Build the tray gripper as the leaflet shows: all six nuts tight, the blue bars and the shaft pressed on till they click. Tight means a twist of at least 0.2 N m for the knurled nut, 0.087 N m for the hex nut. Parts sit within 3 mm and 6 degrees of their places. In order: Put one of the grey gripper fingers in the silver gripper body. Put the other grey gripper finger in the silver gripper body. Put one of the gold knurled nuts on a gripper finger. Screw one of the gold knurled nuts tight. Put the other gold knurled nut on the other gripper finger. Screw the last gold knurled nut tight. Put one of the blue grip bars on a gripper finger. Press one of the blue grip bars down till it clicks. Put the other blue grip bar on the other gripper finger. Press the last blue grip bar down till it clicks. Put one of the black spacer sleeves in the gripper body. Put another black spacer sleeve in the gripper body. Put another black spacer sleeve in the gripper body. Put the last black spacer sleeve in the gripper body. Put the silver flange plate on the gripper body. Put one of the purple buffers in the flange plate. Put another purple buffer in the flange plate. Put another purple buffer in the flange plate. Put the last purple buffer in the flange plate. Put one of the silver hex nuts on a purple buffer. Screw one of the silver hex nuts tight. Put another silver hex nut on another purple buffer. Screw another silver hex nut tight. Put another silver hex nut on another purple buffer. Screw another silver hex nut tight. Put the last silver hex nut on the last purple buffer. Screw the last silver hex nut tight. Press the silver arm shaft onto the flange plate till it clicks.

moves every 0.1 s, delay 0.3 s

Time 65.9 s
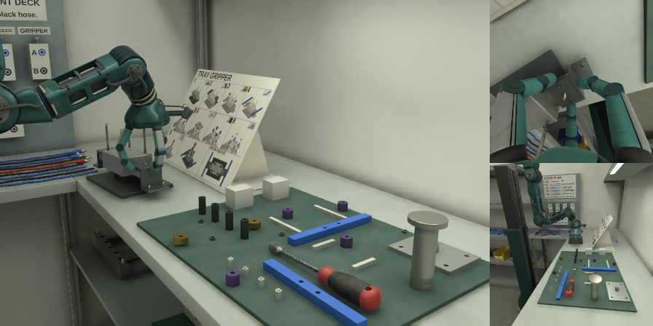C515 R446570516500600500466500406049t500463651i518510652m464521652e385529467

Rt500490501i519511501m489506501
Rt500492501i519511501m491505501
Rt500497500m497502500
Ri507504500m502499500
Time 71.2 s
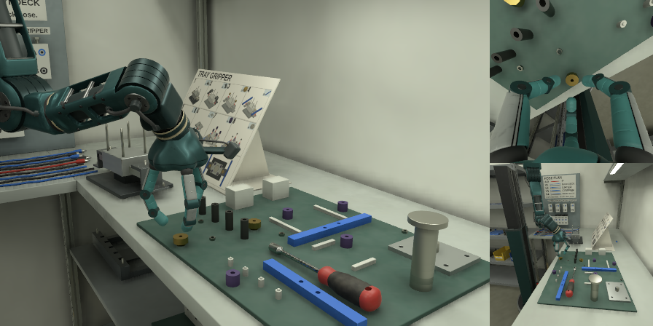C515 R472575443500600500447500415042t500471653i525514652m475515653e403526457

hold
R500502500
hold
hold
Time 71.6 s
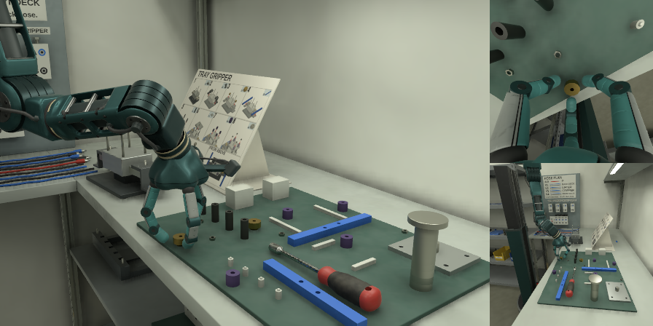C515 R472582443500600500449500414042t500471653i525514652m475515653e403526457

Rt500503500i498499500m502499500
Rt500506500i496498500m504497500
hold
Rt500506500i496498500m504497500
Rt500505500i496498500m504497500
Rt500505500i496498500m504498500
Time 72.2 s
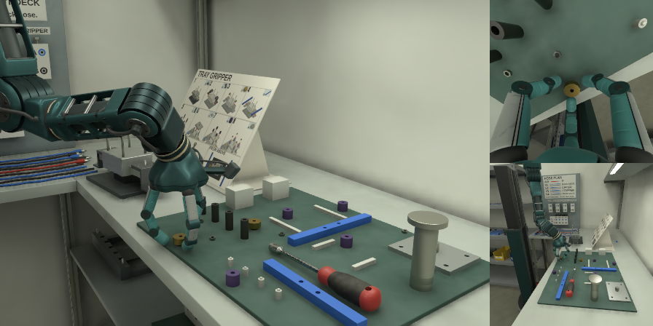C515 R472582443500600500449500414038t500474653i524514652m476514652e403526457

Rt500505500i496498500m504497500
Rt500505500i496497500m504497500
Rt500501500i499500500m502499500
R500500500t500504497i495497497m505497497
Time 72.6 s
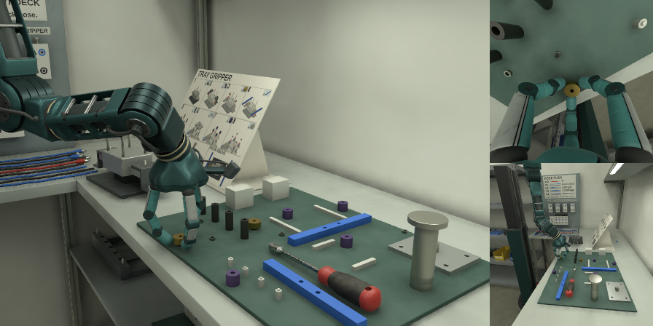C515 R472582443500600500449500414026t500480653i519511652m481511652e403526457

R500494500t500508495i489494494m510494494
R500485500t500512494i485492492m514492492
R500474500t500509496i488493494m511494494
R502468503500499500500m510494495
R512469515500496500500
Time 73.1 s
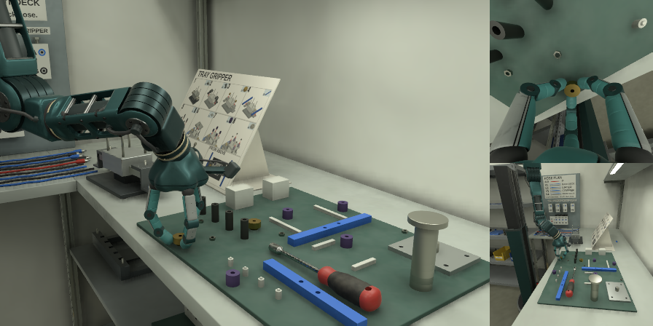C515 R472582443500600500449500414022t500482652i517510652m483510652e403526457

R523476529500492500500t500509496m511494495
R531484539500488501500
R533490544500487501500i487492493
R530491547500486500500t500510496i486492493m512494494
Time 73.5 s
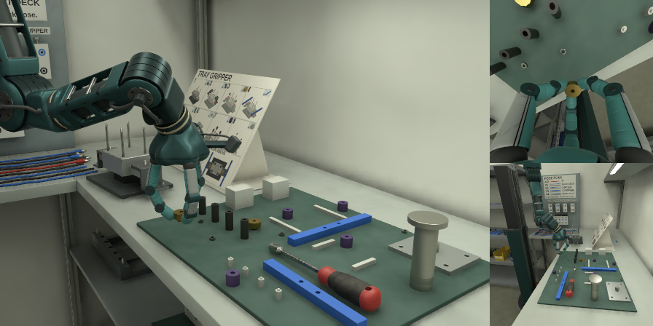C515 R474570445501600500451500413021t500483652i517510652m484509651e406526456

R524490550501485500500
R513486551501485499500
R502483552501484499500
R487480549501484498500
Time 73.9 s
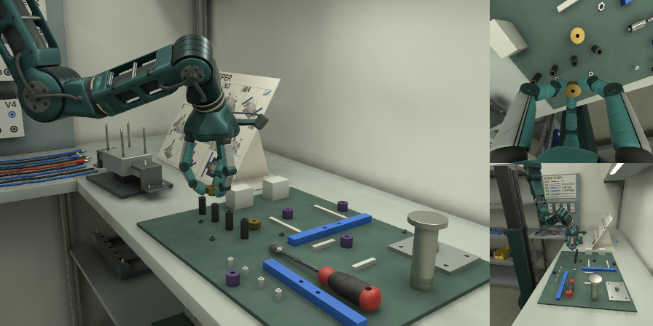C515 R486565462500600499467499406020t500484652i517510652m484509651e418522459

R476479545501485498500
R465479539502486496500
R460480535502487495500
R457481532503487493500
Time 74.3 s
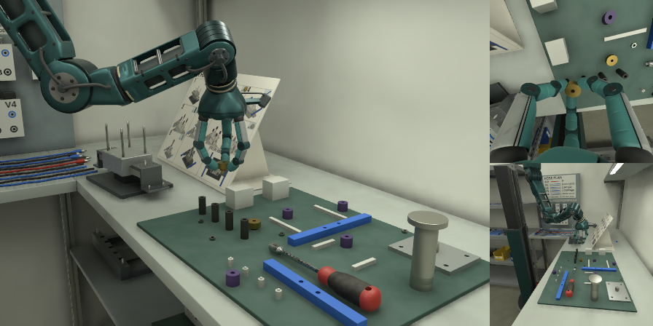C515 R488558484501600500489500401020t500484652i517510652m484509651e423520466

R456482533503487492500
R457484534504486493500
R459487536504485495500
R462490539503484496500
